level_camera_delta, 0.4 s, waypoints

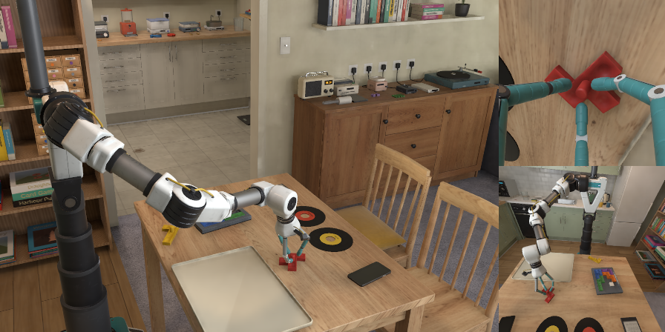R 157 1013 1495, 17 93 32, -97 21 -10, 28, tips 0 -20 199, 17 10 199, -18 10 199. Base. Camera 1802, 0 41 91, 100 0 0

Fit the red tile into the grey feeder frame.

R500506500500499500497t500502500i498499500m502499500 B500500500
